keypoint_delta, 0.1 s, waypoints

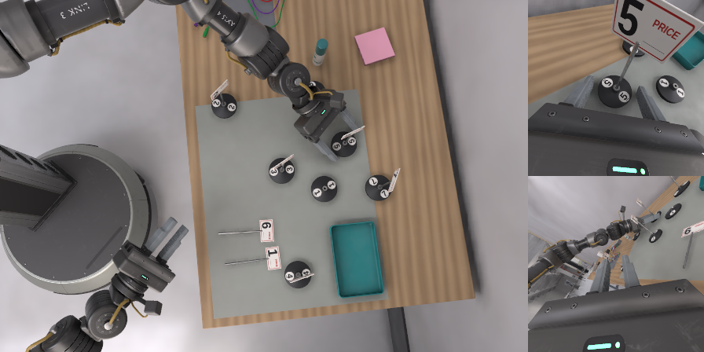R -173 897 37, 62 0 78, 58 68 -46, 22. L 184 1020 239, 64 57 -52, -63 0 -78, 76. Camera 1037, 0 99 15, 100 0 0

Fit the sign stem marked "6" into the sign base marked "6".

R500500500499500500499500500 L487421509501501501501501501
